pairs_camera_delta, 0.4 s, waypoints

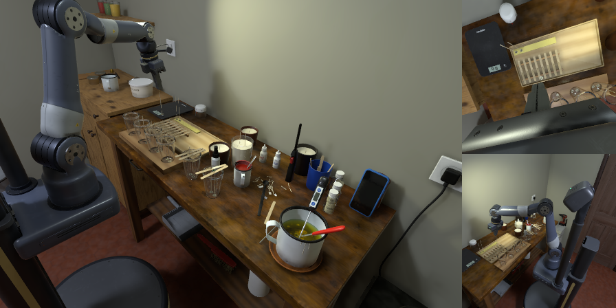R -314 -296 1137, 10 75 65, 70 41 -58, 0. Base. Camera 618, 4 -84 -54

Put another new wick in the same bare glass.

position x=-68 y=+35 z=-98 rotation rx=-0.3 ry=-0.1 rz=+0.2 | base forward=+0 left=+0 turn_left=+0.0
